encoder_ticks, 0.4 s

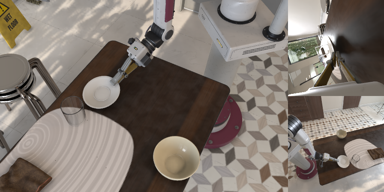R joints -10 54 128 -14 -64 90, 608 164 40, 81 37 -47, -43 -19 -88, 2. Camera 692 875 913, -16 -57 -81, -96 27 0
1937,2662,3499,1883,1324,3069,2

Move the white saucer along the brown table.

1936,2683,3490,1891,1313,3065,16
